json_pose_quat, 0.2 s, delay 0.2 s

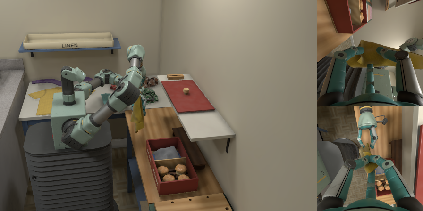R 414 51 386, 14 31 -94, 79 -61 -8, 0, tips 0 -6 147, 5 2 148, -4 8 149. L 434 82 195, -6 -99 -14, 49 -15 86, 34, tips 0 26 147, 22 -12 147, -22 -12 146. Base. Camera 127 -1540 1156, 22 85 -49, 97 -22 4
{"right": {"position": [0.414, 0.051, 0.386], "rotation": [0.109, -0.887, -0.429, -0.133], "gripper": 0.000, "thumb": [0.000, -0.006, 0.147], "index": [0.005, 0.002, 0.148], "middle": [-0.004, 0.008, 0.149]}, "left": {"position": [0.434, 0.082, 0.195], "rotation": [0.629, 0.734, 0.173, -0.189], "gripper": 0.034, "thumb": [0.000, 0.026, 0.147], "index": [0.022, -0.012, 0.147], "middle": [-0.022, -0.012, 0.146]}, "base": [0.000, 0.000, 0.000]}

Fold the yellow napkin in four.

{"right": {"gripper": 0.034, "thumb": [0.000, 0.018, 0.132], "index": [-0.025, -0.015, 0.122], "middle": [0.024, -0.014, 0.123]}, "left": {"gripper": 0.035, "index": [0.022, -0.013, 0.147], "middle": [-0.022, -0.013, 0.147]}}
